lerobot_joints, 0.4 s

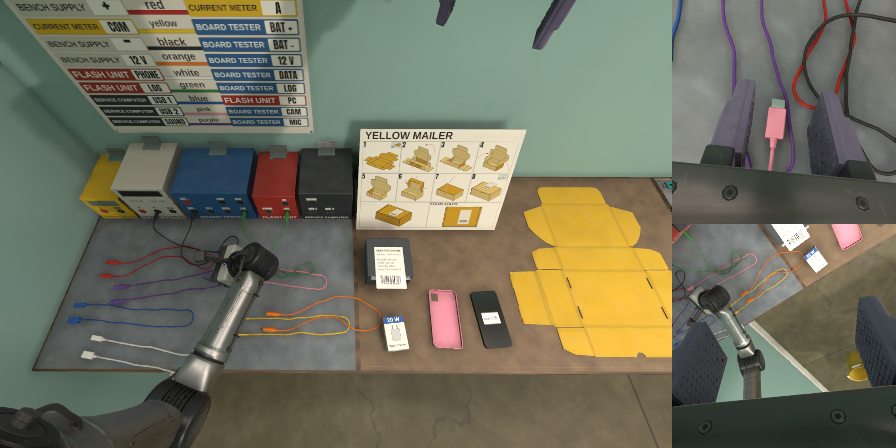R joints 126 -8 -125 38 -39 98 -142, 613 25 643, 0 0 -100, 0 -100 0, 94. L joints -2 6 6 92 -52 -102 -84, 334 448 58, -27 80 -53, 95 32 0, 40. Torso joints 492. Base. Camera 219 28 823, 43 21 -88, 43 -90 0
{"right_j1.pos": 125.6, "right_j2.pos": -8.1, "right_j3.pos": -124.7, "right_j4.pos": 37.7, "right_j5.pos": -38.8, "right_j6.pos": 97.5, "right_j7.pos": -142.1, "right_grip.pos": 100, "left_j1.pos": -2.2, "left_j2.pos": 5.8, "left_j3.pos": 5.6, "left_j4.pos": 92.4, "left_j5.pos": -51.5, "left_j6.pos": -101.5, "left_j7.pos": -83.9, "left_grip.pos": 43, "t1.pos": 492.0, "forward.pos": 0.0, "left.pos": 0.0, "turn_left.pos": 0.0}

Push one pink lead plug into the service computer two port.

{"right_j1.pos": 125.6, "right_j2.pos": -8.1, "right_j3.pos": -124.7, "right_j4.pos": 37.7, "right_j5.pos": -38.8, "right_j6.pos": 97.5, "right_j7.pos": -142.1, "right_grip.pos": 100, "left_j1.pos": -1.8, "left_j2.pos": 5.5, "left_j3.pos": 5.4, "left_j4.pos": 86.5, "left_j5.pos": -51.1, "left_j6.pos": -97.8, "left_j7.pos": -79.7, "left_grip.pos": 29, "t1.pos": 492.0, "forward.pos": 0.0, "left.pos": 0.0, "turn_left.pos": 0.0}
